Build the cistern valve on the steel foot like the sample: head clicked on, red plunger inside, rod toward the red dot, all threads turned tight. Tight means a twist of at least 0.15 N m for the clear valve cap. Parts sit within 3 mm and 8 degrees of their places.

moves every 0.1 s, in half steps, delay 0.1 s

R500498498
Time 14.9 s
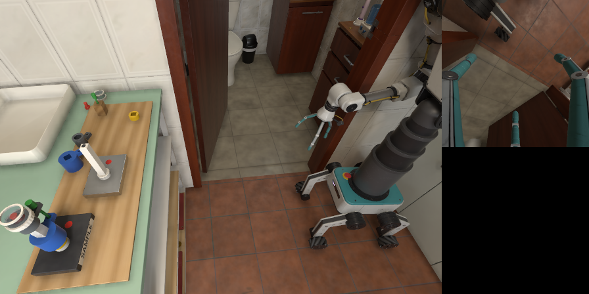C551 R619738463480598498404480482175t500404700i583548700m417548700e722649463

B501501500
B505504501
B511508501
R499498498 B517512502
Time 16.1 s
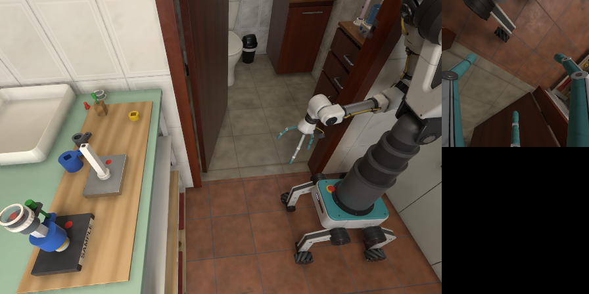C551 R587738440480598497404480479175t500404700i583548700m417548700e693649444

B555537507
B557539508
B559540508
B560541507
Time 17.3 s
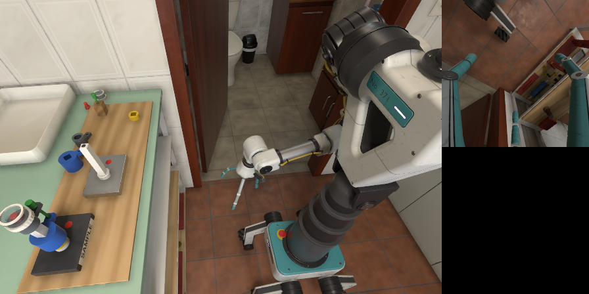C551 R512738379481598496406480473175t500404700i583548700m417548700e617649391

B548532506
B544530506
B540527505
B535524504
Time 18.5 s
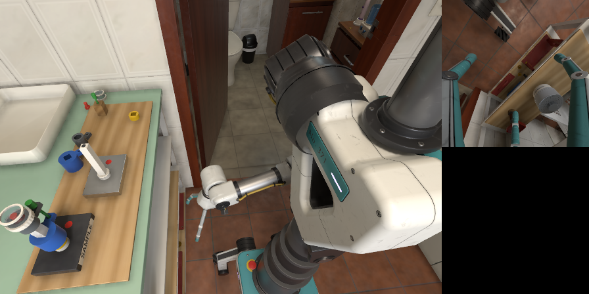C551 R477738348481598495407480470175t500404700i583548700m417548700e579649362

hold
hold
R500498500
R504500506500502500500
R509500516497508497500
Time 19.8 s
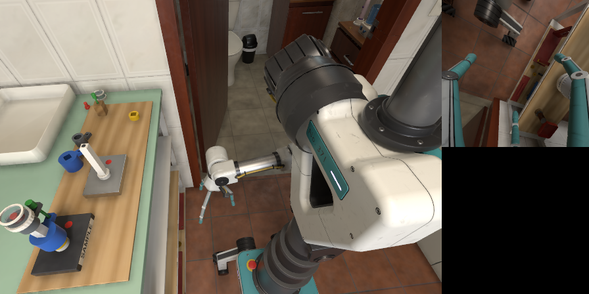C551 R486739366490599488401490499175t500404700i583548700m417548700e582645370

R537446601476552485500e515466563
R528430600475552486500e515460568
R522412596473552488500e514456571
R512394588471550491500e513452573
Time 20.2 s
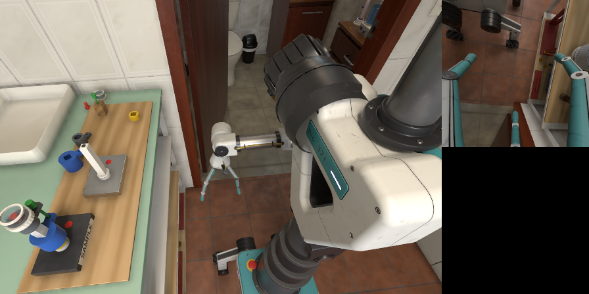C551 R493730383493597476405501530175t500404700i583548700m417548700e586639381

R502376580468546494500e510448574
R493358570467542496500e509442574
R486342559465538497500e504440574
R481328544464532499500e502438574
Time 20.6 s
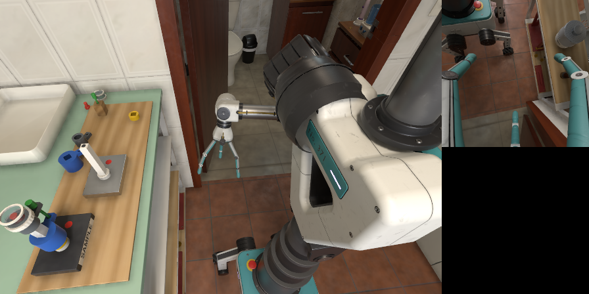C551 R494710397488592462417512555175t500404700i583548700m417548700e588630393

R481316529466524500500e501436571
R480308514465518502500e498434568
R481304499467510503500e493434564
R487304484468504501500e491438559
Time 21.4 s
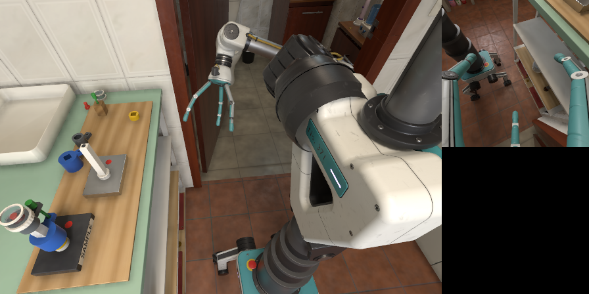C551 R489645398480572433428535560175t500404700i583548700m417548700e589608414

R524352447480482497500e483450539
R527370446482482496500e484458532
R530386449484482496500e483460528
R530404454487482495500
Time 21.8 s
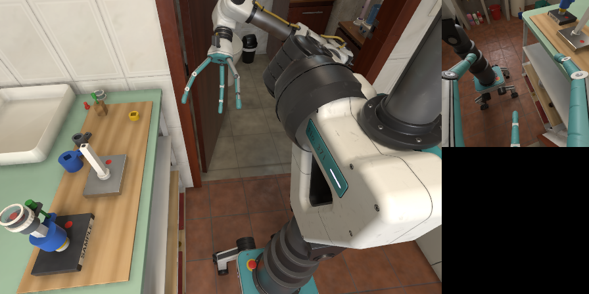C551 R493618389487564424424543549175t500404700i583548700m417548700e586599421

R530420460489484496500
R525436467493486495500
R521452474495490496500
R515468482496492499500
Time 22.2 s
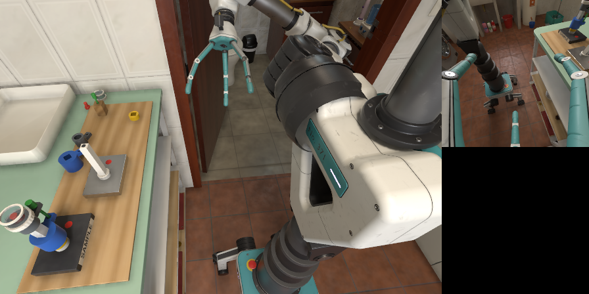C551 R498603382496560420421548539175t500404700i583548700m417548700e585594424

hold
R504492495498498499500
hold
hold
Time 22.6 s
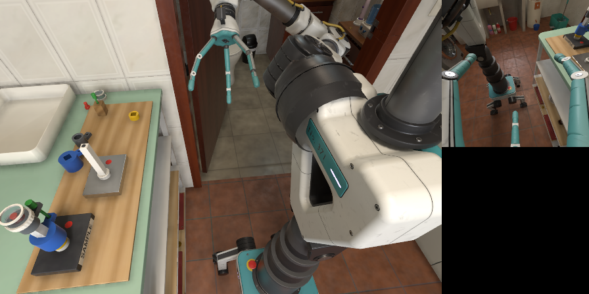C551 R501599380500558419420549536175t500404700i583548700m417548700e584593425

hold
hold
hold
R500496496
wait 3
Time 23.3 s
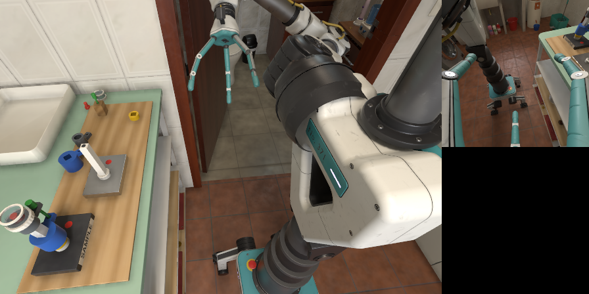C551 R501599379500558419421549536175t500404700i583548700m417548700e584593425

R499500497
R499508497e496516499
R499524497e493538497
R499542497e490560492
R499558497501500498500e491570490
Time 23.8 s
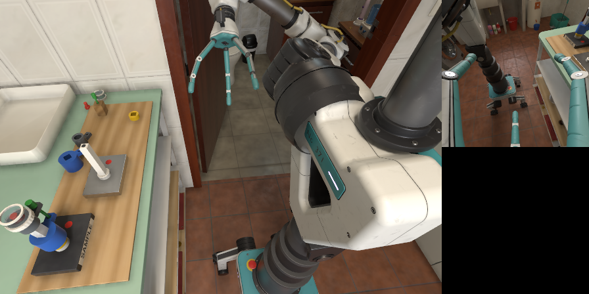C551 R501601379500558419421549536175t500404700i583548700m417548700e583595425

R497564497e492570488
R499562497e494564487
R499548497e495552490
R501540498e497544490
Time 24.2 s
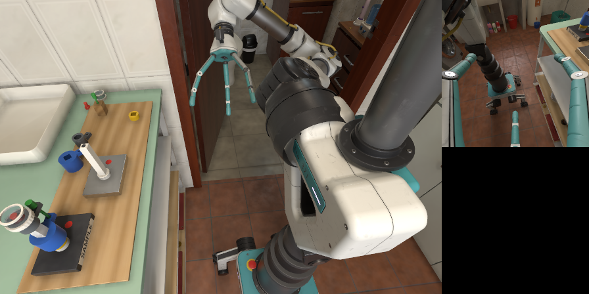C551 R500612379500558419421550536175t500404700i583548700m417548700e582607423

R501536498e496540492
R501540498e497542490
R501538498e499540491
R503534497e499538491
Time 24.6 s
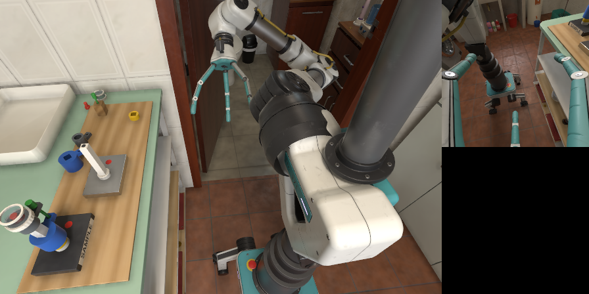C551 R500620379500558419421550536175t500404700i583548700m417548700e581614421

R503524497499500502500e499530491
R503510499
hold
hold
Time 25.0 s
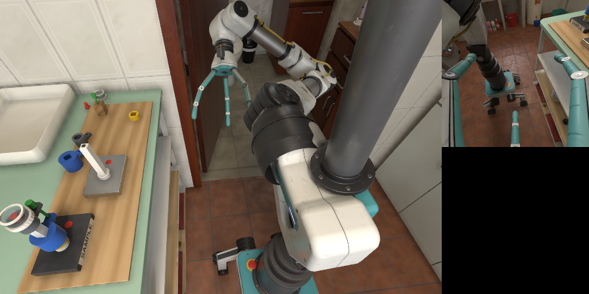C551 R500623379500558419421549536175t500404700i583548700m417548700e582620419

hold
hold
R482500504502500501500t500505500i496498500m504498500
R457500512504500501500t500510500i491495500m509495500
R426498521510498502500t500512500i490494500m510494500
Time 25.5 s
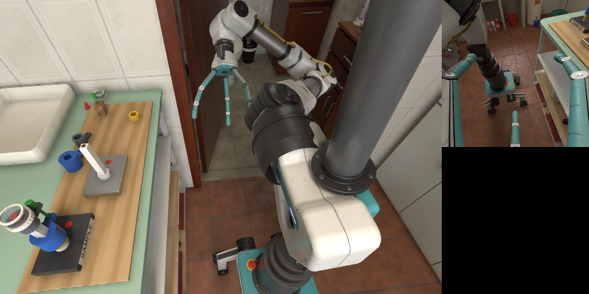C551 R500624380499558419421549536175t500405700i582547700m418547700e581619420

R407498527516496502500t500511500i491494500m510494500
R393498528528496506500t500511500i491495500m510495500
R389500527536494507500t500511500i490495500m510495500
R389500527543492510500t500511500i490495500m509494500
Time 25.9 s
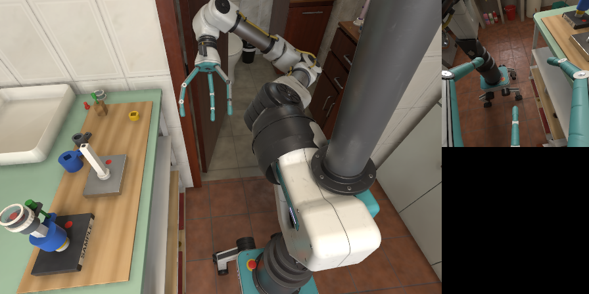C551 R483624385500567426419544539141t500423700i567539700m434539700e563613432

R390500525546492509500t500511500i491494500m509494500e386454547
R392502526548490509500t500511500i491494500m509494500e383458537
R395502525548490509500t500511500i490494500m510495500e382458528
R395504525547490507500t500511500i490495500m510495500e391450523
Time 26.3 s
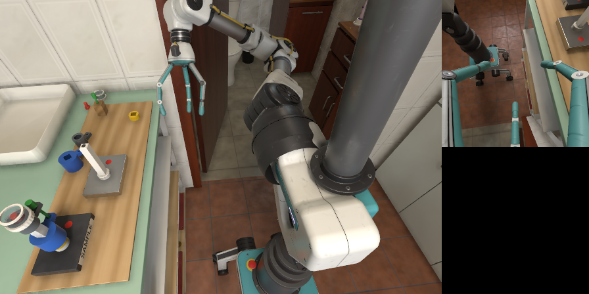C551 R463626392501584446415528544113t500438700i555531700m445531700e542604439

R395506525547490507500t500511500i490495500m510494500e389450512
R393508524547488507500t500512500i490494500m510494500e392448509
R395510523547488505500t500512500i490494500m510494500e394448499
R393516524545488504500t500512500i490494500m510494500e397448495
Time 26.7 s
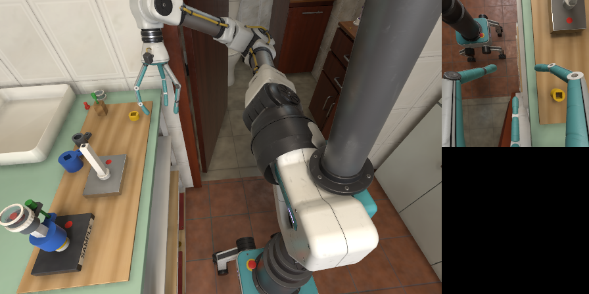C551 R447628397501595468411515544087t500451700i544525700m457525700e527597441

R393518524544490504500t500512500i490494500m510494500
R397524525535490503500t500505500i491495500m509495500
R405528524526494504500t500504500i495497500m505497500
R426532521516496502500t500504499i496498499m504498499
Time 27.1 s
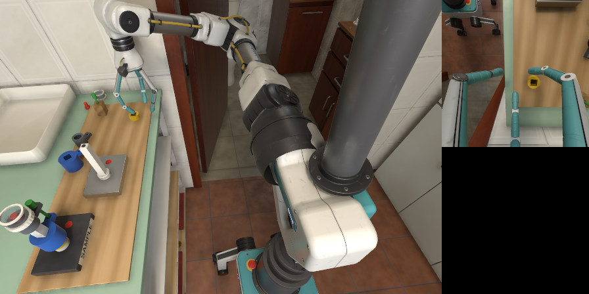C551 R428632403501600493408504540058t500465700i531518700m469518700e509588440

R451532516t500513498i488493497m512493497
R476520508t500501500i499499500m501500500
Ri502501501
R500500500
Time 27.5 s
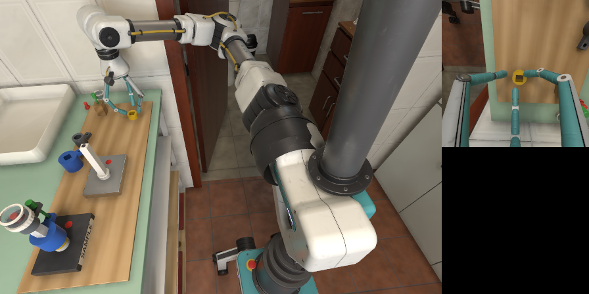C551 R417638407501600500408501538039t500474699i522513698m478513698e501585438

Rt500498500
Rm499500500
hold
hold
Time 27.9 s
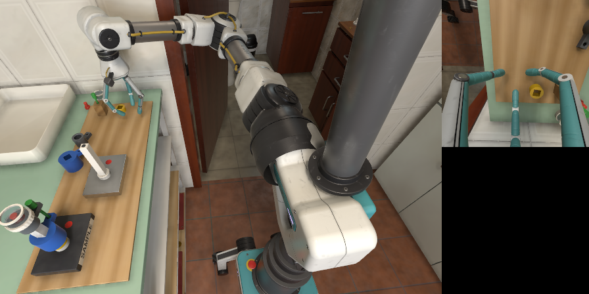C551 R416638407500600500408500538051t500468699i527516700m472516700e501585438

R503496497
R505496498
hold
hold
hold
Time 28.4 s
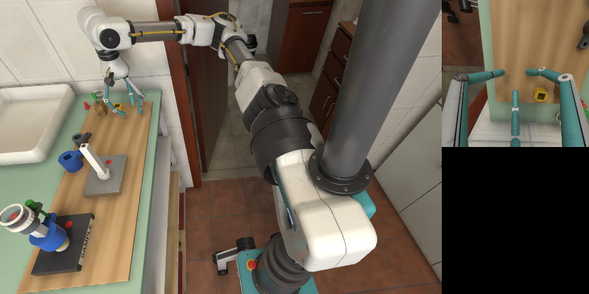C551 R417638407500600500408500538051t500468699i528516700m472516700e501585438

R483492511500488500500
R464488523500474500500
R444482536500450500500
R435478542500430500500
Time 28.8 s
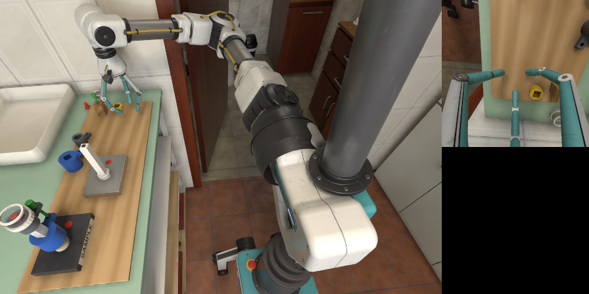C551 R413637410501600500404501530051t500468699i528516700m472516700e499584437

R434478544499420502500
R440484541501424503500
R453502534502442501500
R468516522502464501500
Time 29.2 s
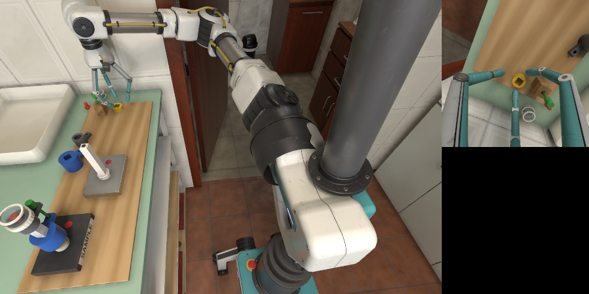C551 R401635418500600499401500486051t500468699i528516700m472516700e492580434

R483516511502482501500
hold
hold
hold
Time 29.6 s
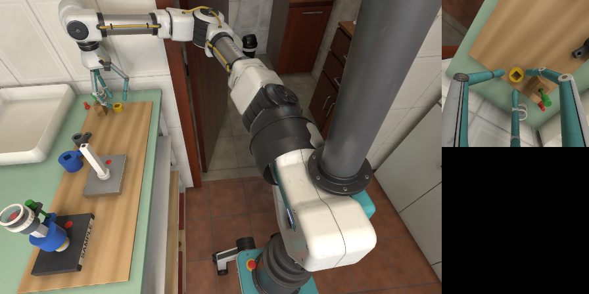C551 R398637420500600500403500474051t500468699i528516700m472516700e488579433

R503508499
R501518498t500502500i498499500m502499500
R501528498t500504499i494497499m506497499e502500501
R501530496t500502500i498499500m502499500
R503528497t500502500i498499500m502499500
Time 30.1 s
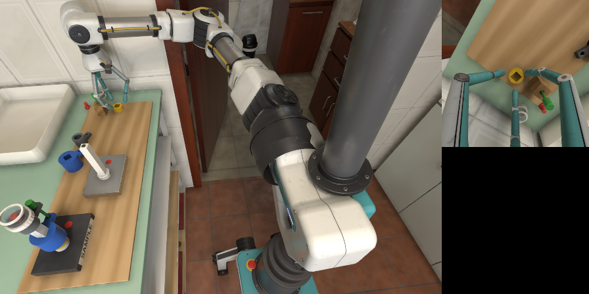C551 R398640420500600500403500474047t500470699i525515699m474515699e489580433

R503524497t500507499i491495498m508495498
R503514499t500501500i499499500m501499500
Rt500506499i492496498m508495498
Rt500498501i505503501m496502501
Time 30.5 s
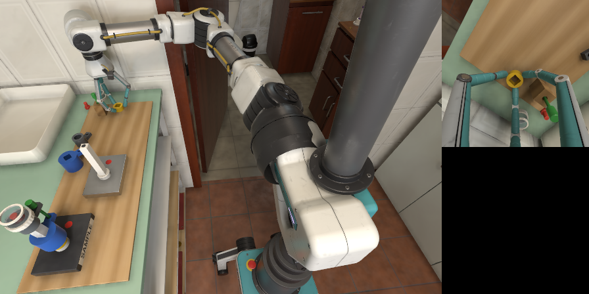C551 R398645420500600500403500474035t500475699i519511698m480512698e489580433

Rt500500501i500500501m500500501
Rt500502500i496498500m503498500
Rt500510497i486492496m513493496
Rt500516495i480488493m520489493
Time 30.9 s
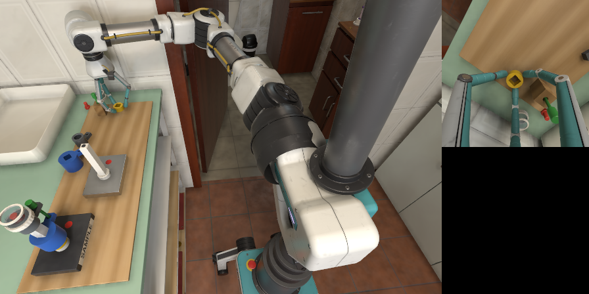C551 R398645420500600500403500474033t500475699i519511699m480511699e489580433

Rt500516496i480488493m520489493
hold
Rt500514496
hold
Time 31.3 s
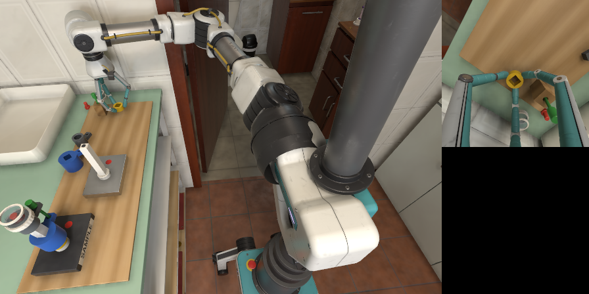C551 R398645420500600500403500474030t500477699i518511699m481511698e489580433

hold
R503470497
R502442494
R504414482
R510404463500498500500
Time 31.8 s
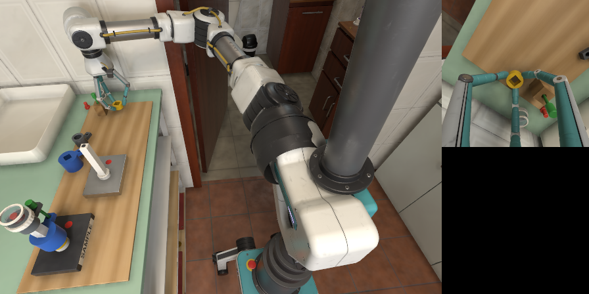C551 R398641420500600500403500474030t500477698i518511699m481511698e489579433

R515402431500496500500e492450486
R519404403500492500500e487448484
R524410381500490500500
R526422369498488499500
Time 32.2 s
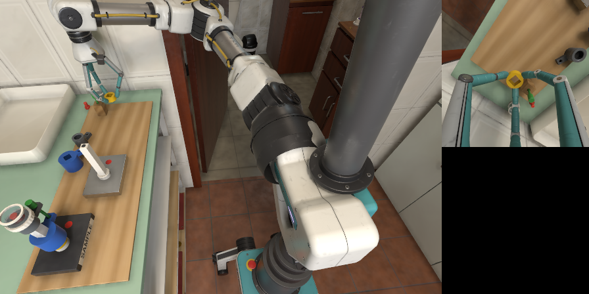C551 R400623408499600500404499471030t500477698i518511699m481511698e487570431

R527432361498488499500
R528438357498486499500e468458471
R529444355498486499500e463460467
R527450354498486499500
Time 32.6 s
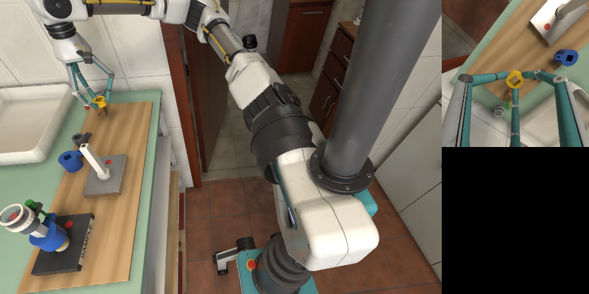C551 R404613387499600500406499465030t500477698i518511699m481511698e484564427

R528456352498488499500
R530460351497488501500
R529468355497490501500e459456450
R527480365e459464450
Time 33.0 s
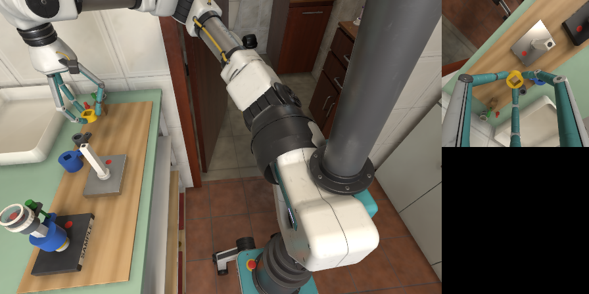C551 R408605362499600500409499458030t500477698i518511699m481511698e477554419

R521496393498496499500e464478459
R516508425
R511508459
hold
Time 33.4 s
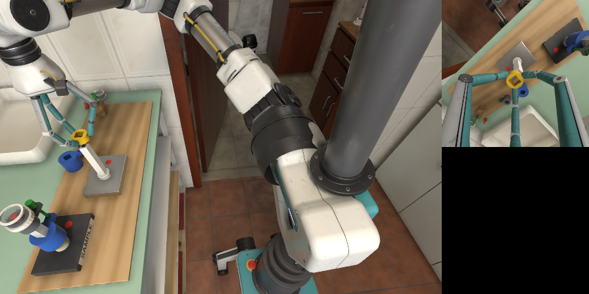C551 R412604342499600499411499455030t500477698i518511699m481511698e470548411

hold
hold
Ri480489492
R501498498
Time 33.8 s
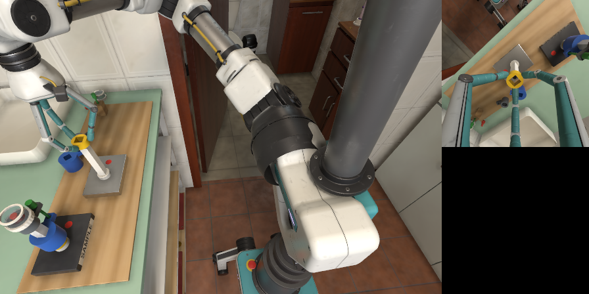C551 R412605340499600499411499455030t500477698i518511699m481511698e470548410

R500502500
R499506502
R502510501
R502512501
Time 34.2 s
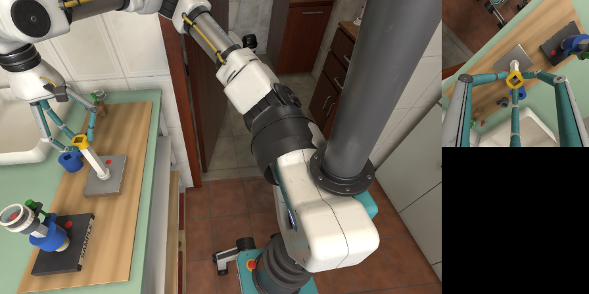C551 R412605340500600499411499455030t500478698i517511699m481511698e470548411

R503518499
R503526499
R503544497
R503564497
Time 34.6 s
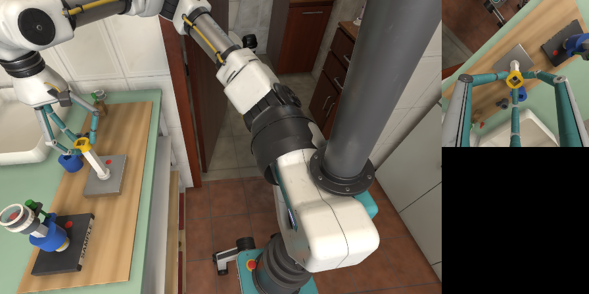C551 R412609340499600499411499455030t500478698i517511699m481511698e470549411

R503586499e494540517
R503596499e493546519
R503594499499500502500e493550519
R503584497
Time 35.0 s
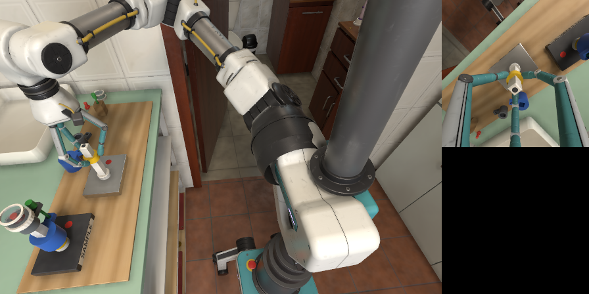C551 R412622340500600499411499455030t500478698i517511699m481511698e468555413

R503564497
R503542497
R503522499
hold
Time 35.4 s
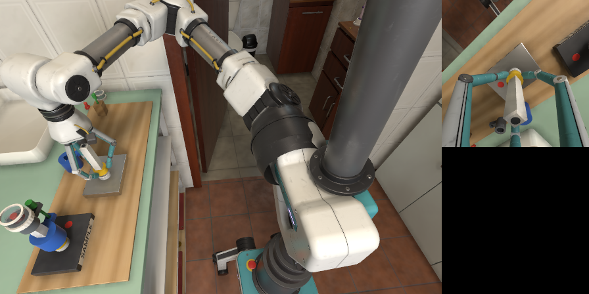C551 R412635340499600499411499455030t500478698i517511699m481511699e467560415

hold
hold
R503498499t500510497i485490494m515492495
R503500499t500503499i495497498m505497498
Rt500499500i500501500m499500500
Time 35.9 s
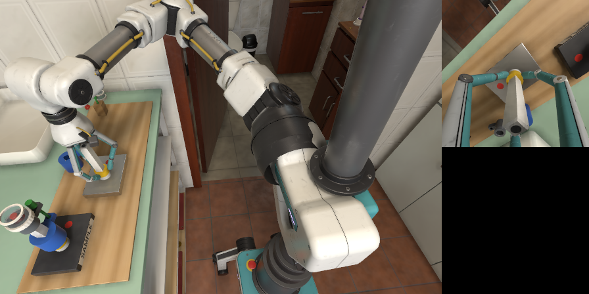C551 R412636340499600498411498455030t500477698i517511699m481511699e467560415

Rt500499500i501501500m499501500
Rt500498500i501501500m499501500
R501494498t500498500i502501500m498501500
R501470498t500495500i506503500m495503500
R501436498i506503500
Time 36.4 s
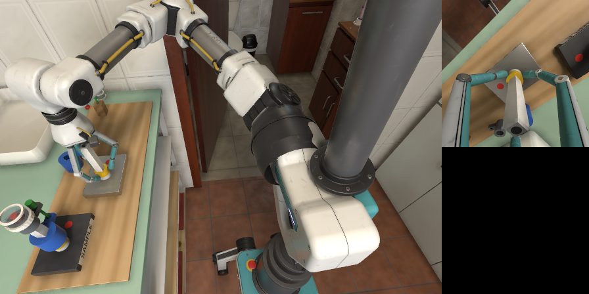C551 R412635340499600498411498455039t500473698i521513699m477513699e468560415

R503392497t500497501m496502501e509466493
R503364497i502501501e511458489
R503360499t500499501e510454485
R498376499501502498500t500497500i503501500m497502500e508458484
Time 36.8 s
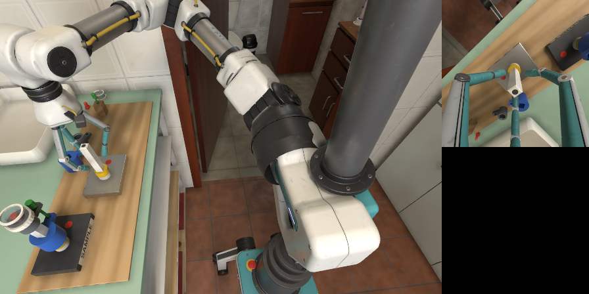C551 R412618340498600498411498455048t500470699i526516699m474515700e469555414

R485410505501504498500t500491500i508504500m493504500e500470483
R468444511501508498500t500491500i508504500m492505500e491486484
R442488523501520498500i506503500
R422524532501534498500t500504500i496498500m504498500
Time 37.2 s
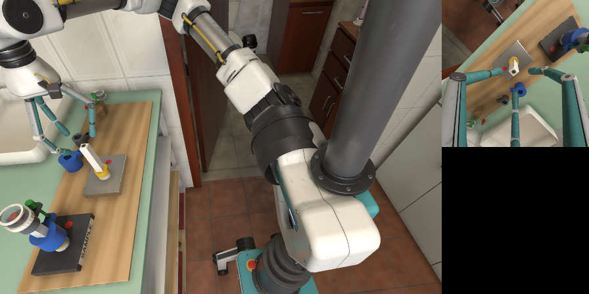C551 R408604342499600498409499458065t500461700i533519700m467519700e469548410

R407556538503546499500t500505500i496497500m504497500
R404576541502554501500t500498500i502501500m498501500
R411592537502554501500e465536485
R423600533502550501500e464542487
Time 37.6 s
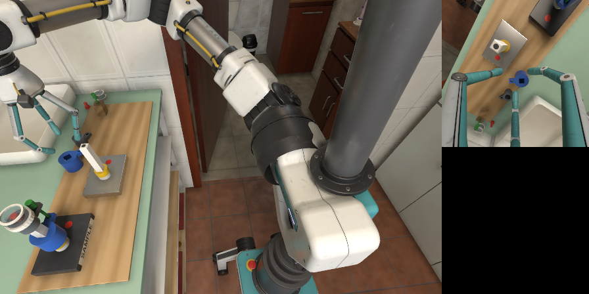C551 R392614348501600499401500484063t500462700i533519700m467519700e464550406

R445594522502536501500i501501500m499501500e470538489
R465578513503522503500e480536497
R485546505501510503500e489524500
R497520501
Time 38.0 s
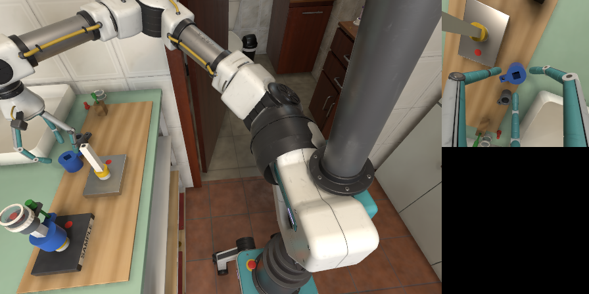C551 R382630352501600500400501505068t500460700i535520700m465520700e459556404

hold
R503498497
hold
R503500499500502500500
R503510499502512501500
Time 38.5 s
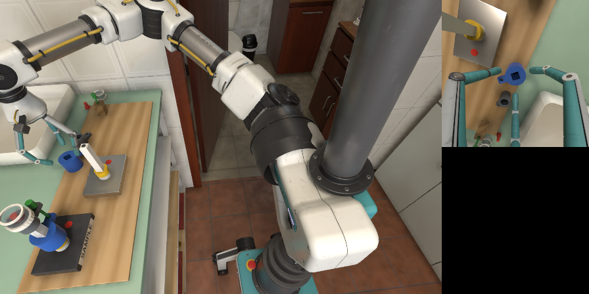C551 R382631353500600500400500506068t500460700i535520700m465520700e458557404

R504524500501522503500t500502500i498499500m502499500
R504538500501522503500t500505499i494496499m506496499
R504544500500516500500t500502500i498499500m502499500
R503542499500508500500t500502500i498499500m502499500
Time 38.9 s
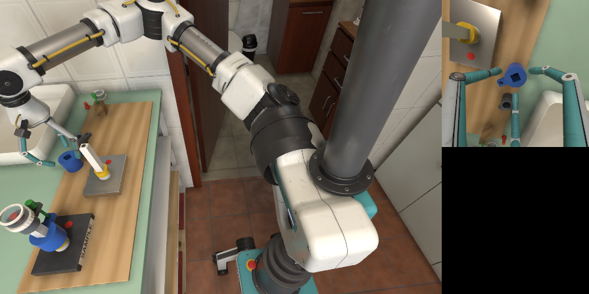C551 R382636353499600500401499516060t500463699i531518699m469518699e458559405

R503536499t500508499i491495498m509495498
R503520499t500502500i497498500m503498500
Ri501501501m499501501
Ri504503501m496503501
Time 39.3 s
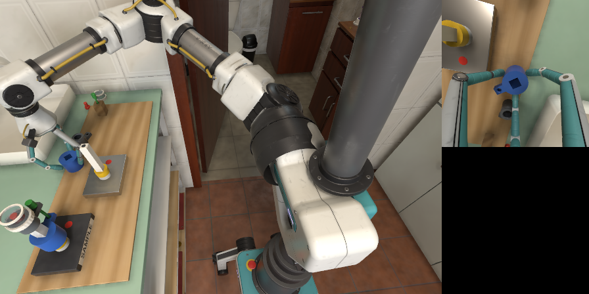C551 R382642353500600500402500519050t500468699i527515698m473515698e458560405

Rt500502500i498499500m502499500
Rt500505500i496497500m504497500
hold
Rt500504500i496498500m504498500
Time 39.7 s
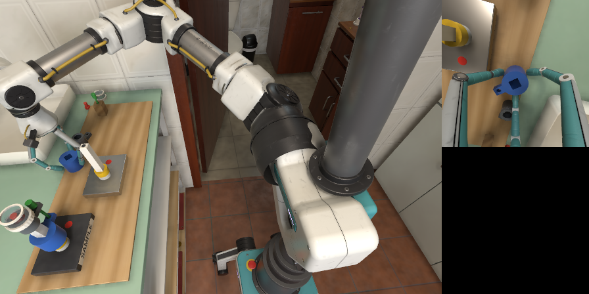C551 R382642353500600500402500519051t500468699i527516699m473516699e458560406

Rt500505499i493496498m507496498
Rt500511497i485491495m515491495
Rt500516495i478487493m521488493
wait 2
R501470496t500515497
